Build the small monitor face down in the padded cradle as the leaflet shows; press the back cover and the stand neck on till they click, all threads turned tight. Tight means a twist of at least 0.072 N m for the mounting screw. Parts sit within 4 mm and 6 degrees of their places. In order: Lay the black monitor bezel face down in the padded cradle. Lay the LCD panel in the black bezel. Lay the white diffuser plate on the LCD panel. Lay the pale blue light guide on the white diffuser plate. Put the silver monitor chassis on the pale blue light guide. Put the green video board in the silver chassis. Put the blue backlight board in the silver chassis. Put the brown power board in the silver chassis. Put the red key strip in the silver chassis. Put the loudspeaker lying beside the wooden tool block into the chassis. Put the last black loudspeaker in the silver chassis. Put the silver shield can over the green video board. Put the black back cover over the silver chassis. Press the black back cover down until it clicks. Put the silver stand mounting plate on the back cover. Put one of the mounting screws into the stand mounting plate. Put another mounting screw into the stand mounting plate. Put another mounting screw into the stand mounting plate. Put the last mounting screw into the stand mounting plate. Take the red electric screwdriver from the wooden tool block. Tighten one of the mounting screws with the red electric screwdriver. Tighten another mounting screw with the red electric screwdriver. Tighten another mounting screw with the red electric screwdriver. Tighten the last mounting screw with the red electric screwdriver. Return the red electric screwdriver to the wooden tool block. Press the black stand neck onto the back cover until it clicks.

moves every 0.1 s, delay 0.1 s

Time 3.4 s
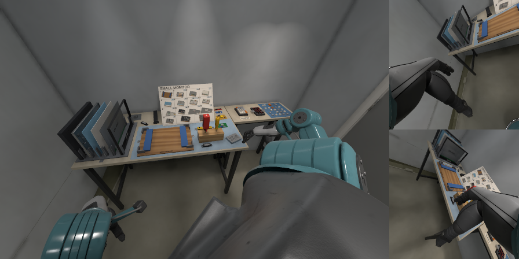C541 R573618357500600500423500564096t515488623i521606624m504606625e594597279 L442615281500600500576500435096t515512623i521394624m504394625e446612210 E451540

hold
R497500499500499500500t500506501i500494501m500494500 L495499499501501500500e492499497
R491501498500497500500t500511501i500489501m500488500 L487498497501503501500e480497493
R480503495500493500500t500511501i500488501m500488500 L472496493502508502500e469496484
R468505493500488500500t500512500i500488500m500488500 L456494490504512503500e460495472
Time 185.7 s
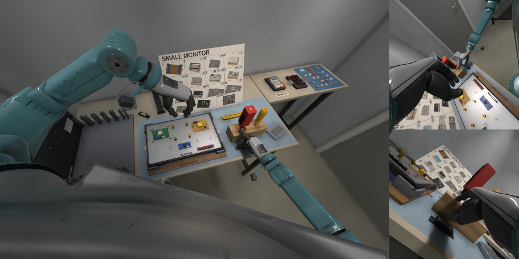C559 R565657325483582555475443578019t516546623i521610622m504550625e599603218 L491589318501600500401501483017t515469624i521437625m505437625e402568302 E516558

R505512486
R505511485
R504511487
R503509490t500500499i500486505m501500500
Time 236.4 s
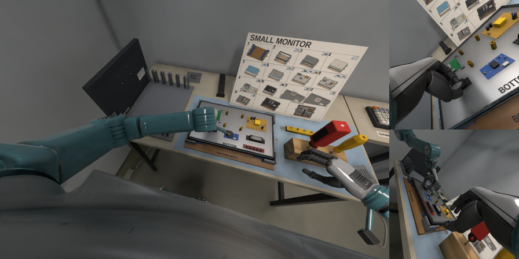C559 R593611283472582550459443571034t515523625i521572625m504571625e630545186 L520631332501600501477501403017t515470624i522439625m504438625e440590301 E516558

hold
hold
R507495495497506493500t500497500i500502500m500502500 Lt502488497i499509498m500504499
R515489489494513486500t500492500i500507500m500508500 Lt501496499i500503499m500501499
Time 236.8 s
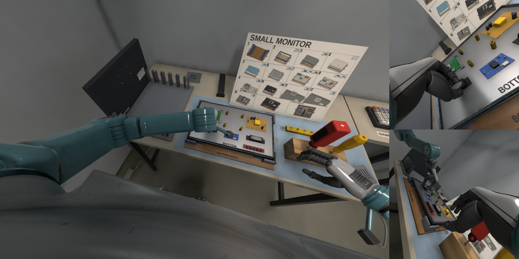C559 R593611283473582550459443572034t515523625i521572625m504571625e630545186 L520631332501600501477501403017t515470624i522439625m504438625e440590301 E516558

R522485484490516485500t500487500i500513500m500513500 L500499500t500501500i500499500m500499500
R527483484488515487500t500483500i500516500m500517500 L500499500t500501500i500499500m500499500
R530484485487514489500t500482500i500518500m500518500e494460492 Lt500502500i500498500m500498500
R534485486486513491500t500484500i500515500m500515500e495458498 L500499500t500502500i500498500m500497500
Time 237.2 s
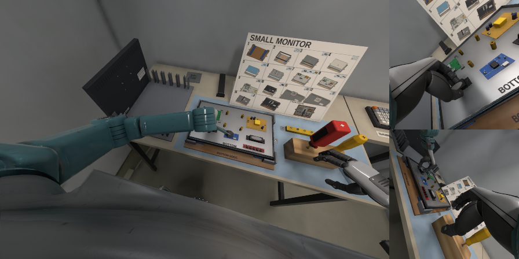C559 R604605276500592540467463587063t515508625i521586625m504587625e626536177 L520630332501600501477501403021t515472624i522437626m504436625e440590301 E516558

R536486485485511494500e495455505 Lt500505500i500493500m500494500
R537487487485510496500e496454511 L500498500
R536490490486509497500e496458517 L500496500t500503500
R535493492487507498500e497460523 L500493500
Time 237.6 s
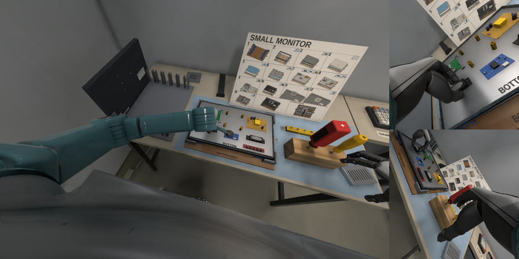C559 R619600269513598518479485597088t515495625i521598625m504598625e624518178 L520630332501600501477501403031t515477624i522431626m504431625e440590301 E516558

R535495493488507499500e497464527 L500493500
R539498496489507500500e502484520 L499486502
R543504499489506501500 L497478505501502500500
R546510502489505503500 L494471510502505499500
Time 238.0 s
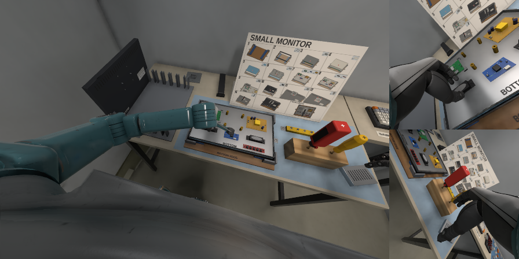C559 R635599266515599499489503599088t515495625i521599625m504598625e623504188 L519625332501600501477502403032t515477624i522430626m504430625e440588302 E516558

R546520509492504504500 L487464520503510498500
R545531517497502505500 L479458531504516498500e466472516
R540540523501500505500 L475455536505519498500e461467515
R534546526505499505500 L475454537506519498500e462468510
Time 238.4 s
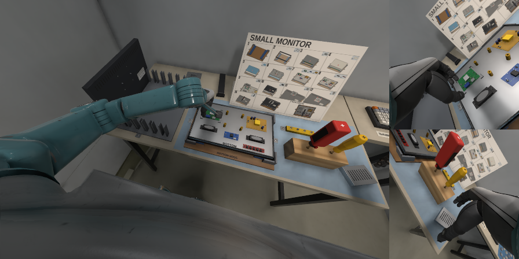C559 R654609271508599490493511599088t515495625i521599625m504598625e631521192 L513609342504600506460507409032t515477624i522430626m504430625e432581307 E516558

R527547527507499505500 L477456535506517497500e467471506
R522545525507498504500 L479460531505515497500
R513533517505499502500 L484471523503512498500
R505521507 L490482515502508499500
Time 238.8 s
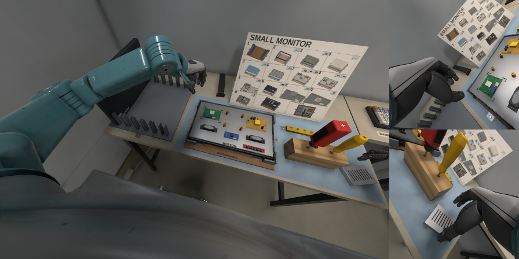C559 R664627282499600499490501599088t515495625i521599625m504598625e635545204 L504591356510599513440516422032t515477624i522430626m504430625e417568310 E516558

R501509501501500499500 L495491507
R500503499
hold
hold
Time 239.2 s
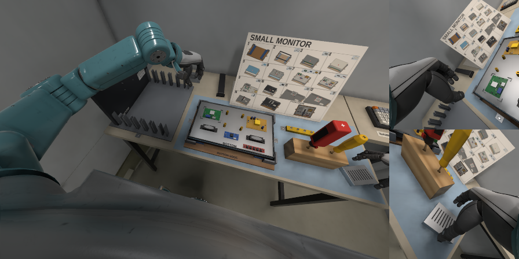C559 R665630283500600500490500599088t515495625i521599625m504598625e635550207 L502588359511599513436517425032t515477624i522430626m504430625e415565311 E516558

hold
hold
L500501499
hold
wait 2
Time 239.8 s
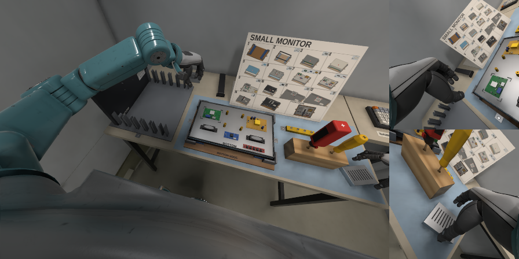C559 R664630283500600500490500599088t515495625i521599625m504598625e635550206 L502588359511599513436517425032t515477624i522430626m504430625e415565311 E516558

R501507499
R502515498500501500500
R502518498
R501516499
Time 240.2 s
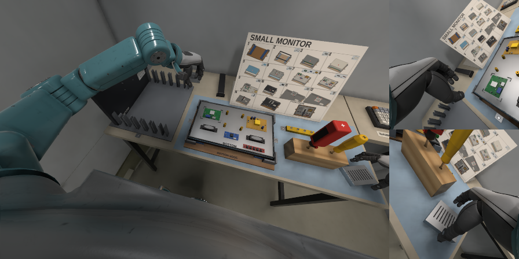C559 R665634282500600500490500600088t515495625i521599625m504598625e634552207 L502588359511599513436517425032t515477624i522430626m504430625e415565311 E516558

R500513500
R500509500
R500505499
hold
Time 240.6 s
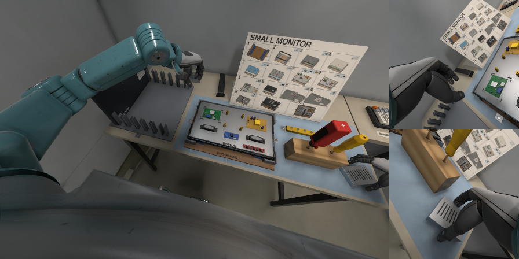C559 R665639282500600500491500600088t515495625i521599625m504598625e634556209 L502588359511599513436517425032t515477624i522430626m504430625e415565311 E516558

R500500500
Rt500502500i500497500m500497500
Rt500504500i500495500m500495500
Ri500495500
Rt500503500i500495500m500495500
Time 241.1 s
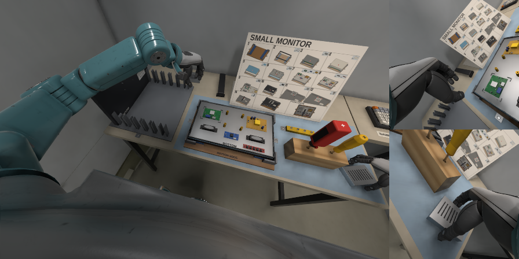C559 R665639282500600500491500600082t515498625i521595625m504595625e633556209 L502588359511599513436517425032t515477624i522430626m504430625e415565311 E516558

Rt500503500i500495500m500495500
Rt500503500i500495500m500495500
Rt500503500i500495500m500495500
Rt500503500i500495500m500495500
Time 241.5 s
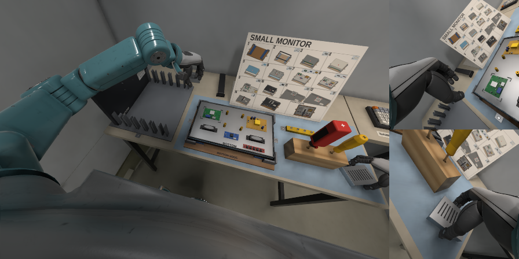C559 R665639282500600500490500600072t515501625i521589625m504589625e634556209 L502588359511599513436517425032t515477624i522430626m504430625e415565311 E516558

Rt500503500i500495500m500495500
Rt500498500i501500500m500495500
Rt500504500i500497500m500499500
Rt500512500i500494500m500498499
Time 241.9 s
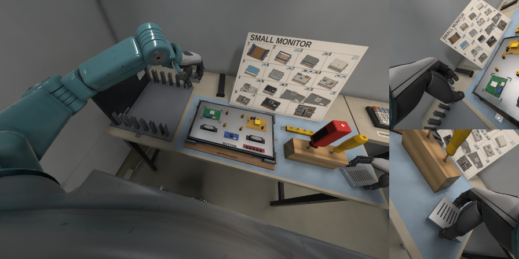C559 R665639282500600500490500600070t515500625i521586625m504585626e633556209 L502588359511599513436517425032t515477624i522430626m504430625e415565311 E516558

Rt500519500i500490500m500497499
Rt500516500
Rt501516500i500488500m500493500
hold
Ri499488499m500493499
R500498500m500494499
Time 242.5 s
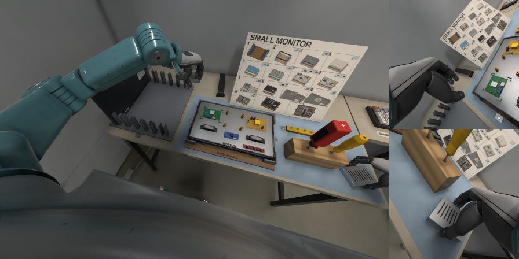C559 R665639282500600500491500600067t515503625i521585626m504586626e634556209 L502588359511599513436517425032t515477624i522430626m504430625e415565311 E516558

R500489500
R501477502500501500500
R507466512501504500500
R513460525502508500500
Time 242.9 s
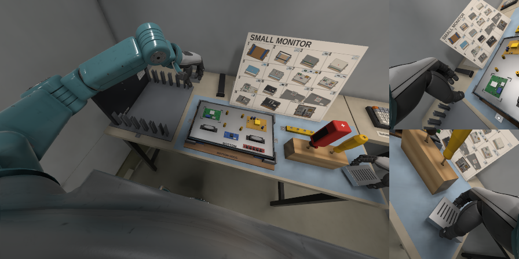C559 R665635282500600500491500600067t516503625i521585625m504585625e634553207 L502588359511599513436517425032t515477624i522430626m504430625e415565311 E516558

R517457537502511500500
R518456545502513499500
R513455550501514498500
R504455551500513497500
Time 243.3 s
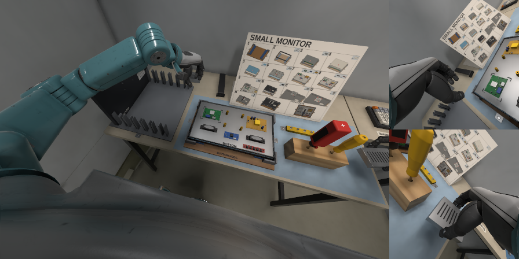C559 R672617296501600503505497600067t516503625i521585625m504585625e635552213 L502588359511599513436517425032t515477624i522430626m504430625e415565311 E516558

R490458550499511496500
R477464549497508495500
R463470546496505494500e495494531
R452476541495503494500e494493531
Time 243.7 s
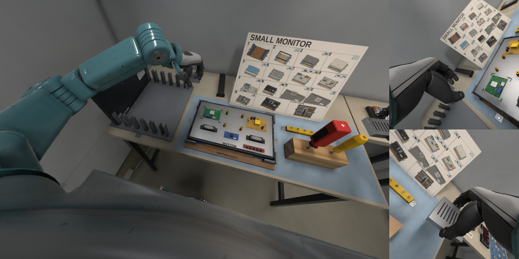C559 R669600317506600500521499598067t516503625i521585625m504585625e634551228 L502588359511599513436517425032t515477624i522430626m504430625e415565311 E516558

R444482535494501494500e492496530
R439488531494500495500e490499532
R436494527494499496500e488501533
R434497524494498496500e485501534
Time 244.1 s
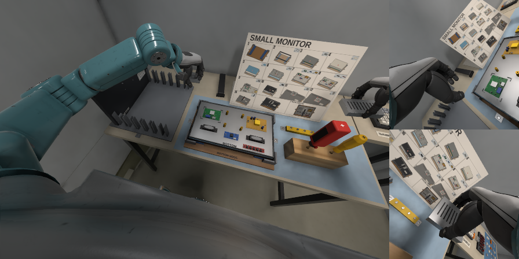C559 R647592332514599492524505597067t516503625i521585625m504585625e630550241 L502589359511599513436517425032t515477624i522430626m504430625e415565311 E516558

R433500521494497496500
R433503519495497497500
R433507517496497498500
R432508515496497499500t500517499
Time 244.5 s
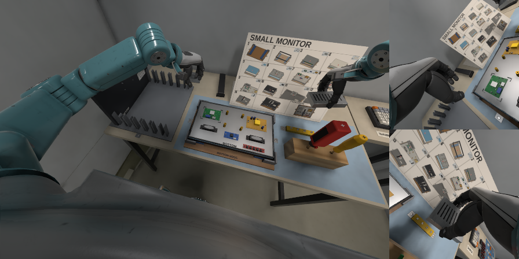C559 R619592341520597484521512597067t516503625i521585625m504585625e623551255 L502588359511599513436517425032t515477624i522430626m504430625e415565311 E516558

R432510513497498499500e472505532
R433512512498498500500e470505530
R434515511e468508527
R434517510501499502500e465510525
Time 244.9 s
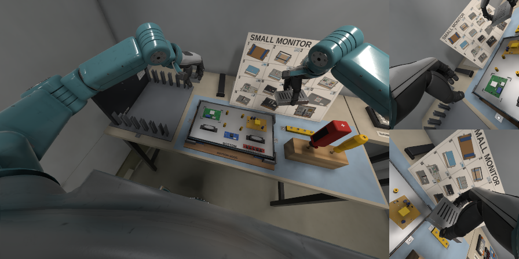C559 R590596347522596481518515597067t515503624i521584625m504585625e611553269 L502588359511599513436517425032t515477624i522430626m504430625e415565311 E516558

R435520509502500503500e464513521
R436522507503501504500e464514518
R436525506505502505500e464517515
R437526506507503506500e464519511
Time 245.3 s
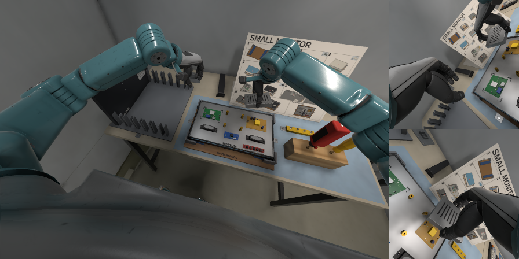C559 R563604351518597483518514597067t515503624i521584625m504585625e596559278 L502589359511599513436517425032t515477624i522430626m504430625e415565311 E516558

R439528505508504508500e464521507
R441530503508505509500e465522503
R446531502509505509500e467523500
R453530502508504508500e470520498
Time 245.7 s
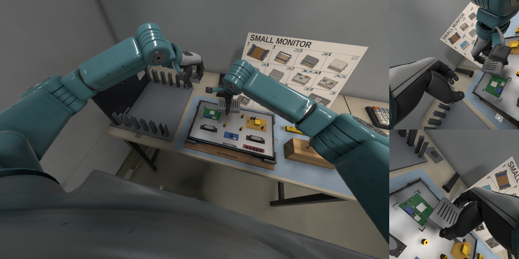C559 R536616353507599492522506597067t515503624i521584625m504585625e580567282 L502588359511599513436517425032t515477624i522430626m504430625e415565311 E516558

R471524501506503505500
R489517500
R499508500
R501503500
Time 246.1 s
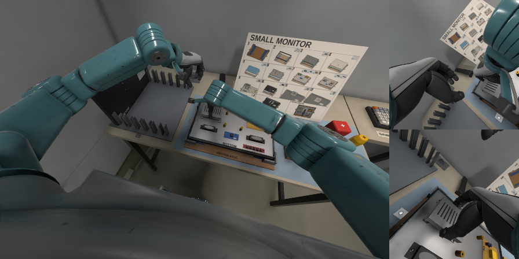C559 R523626354500600500527500596067t515503624i521584625m504585625e571573281 L502588359511599513436517425032t515477624i522430626m504430625e415565311 E516558

hold
hold
R501502501
R501505502
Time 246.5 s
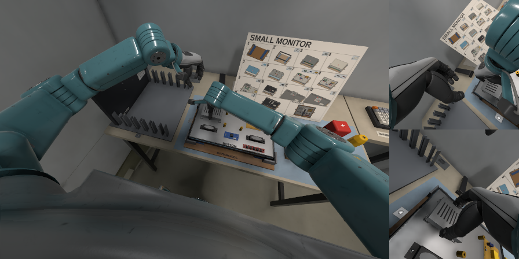C559 R523627354500600500526500596067t515503624i521584625m504585625e571574280 L502588359511599513436517425032t515477624i522430626m504430625e415565311 E516558

R500507502501500499500
R500508502
R501507501
R501505500
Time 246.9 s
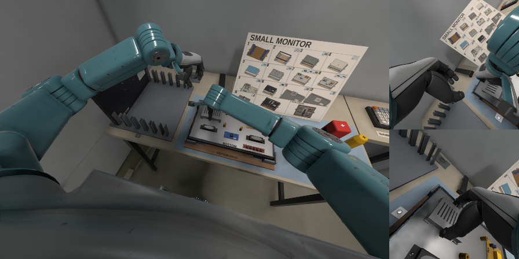C559 R523630355501600501527499596067t515503624i521584625m504585625e570574280 L502588359511599513436517425032t515477624i522430626m504430625e415565311 E516558

hold
hold
Rt500513501i500492500m500496500 L498493500500498500500t500501500i499498499m500498500
Rt500504500i500497500m500499500 L496483501499494500500t500503500i499497499m500497500
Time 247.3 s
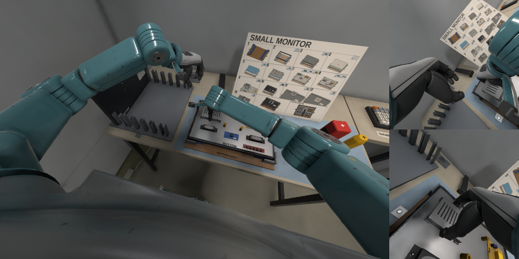C559 R523631355501600501526499596067t515503624i521584625m504585625e570575280 L502588359511599513437517425032t515477624i522430626m504430625e415565311 E516558

R500500500t500499500i500501500m500501500 L492466502498489500500
Rt500499500i500501500m500501500 L487454504496484501500i500498500
R500499500t500498500i500502500m500502500 L476455506495480501500
R500498500t500498500i500502500m500503500 L465464508494476501500
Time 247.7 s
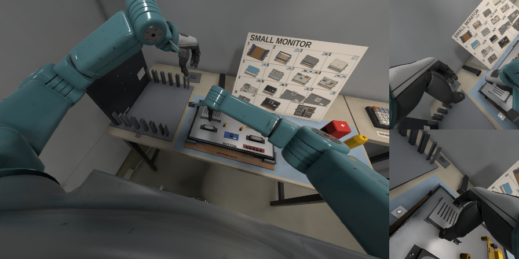C559 R523631355501600501527499596070t515501624i521586625m504587625e570575280 L497573360508599511451513414037t515479624i521427625m504427625e417560313 E516558

R500494500t500495500i500507500m500507500 L452479510493472501500
R500489500t500494500i500510500m500510500 L443492512493470502500e481487495
R500478501t500497500 L440503513493469502500e479491492
R500466501 L443511513493470502500
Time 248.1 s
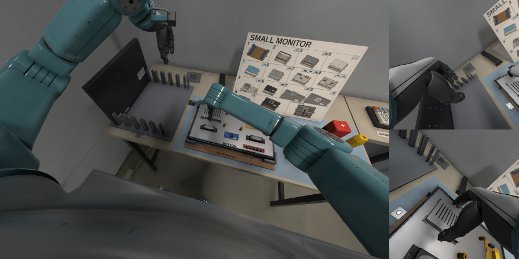C559 R523627354501600501527499596084t515495624i521595626m504595626e571574280 L476566364504600504490504401038t515480624i521427625m504427625e412552313 E516558

R500457500t500501500 L455526511494473502500
R500458500e506480508 L468540507495476502500
R500472500 L481539504496483501500
L489528503497489501500
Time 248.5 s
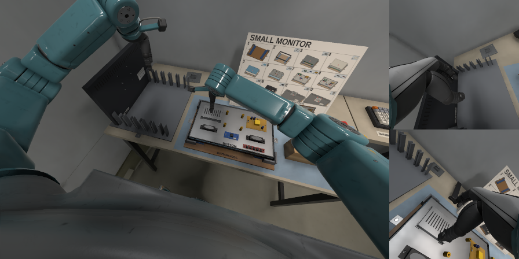C559 R523611355501600501526498596086t515496624i521597625m504597625e573568283 L459578367502600496527496404038t515480624i521427625m504427625e406554310 E516558

L495515501
L499505500500498501500
hold
hold
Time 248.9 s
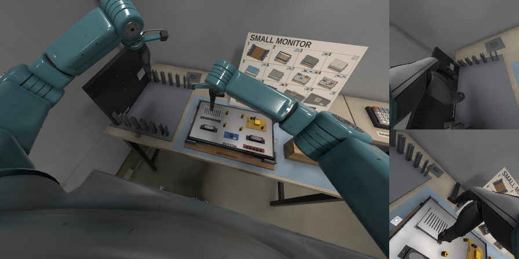C559 R523610355501600501527499596086t515496624i521597625m504597625e574566283 L457584368502600494534494406038t515480624i521427625m504427625e406557309 E516558

hold
hold
hold
L501499501
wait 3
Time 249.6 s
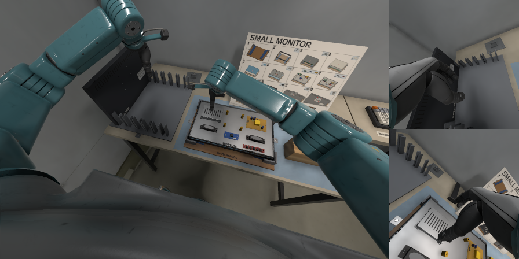C559 R523610355501600501527499596086t515496624i521597625m504597625e574566283 L457583368502600494534494406038t515480624i521427625m504427625e407557309 E516558

R500498500 L500498500
R500492500e495502496 L500493500e502499498
R500485500e491500492 L500486499e505496497
R500479500e489494491 L500479499e506491496
R500475499e489489492 L499475499500500500500e507487497
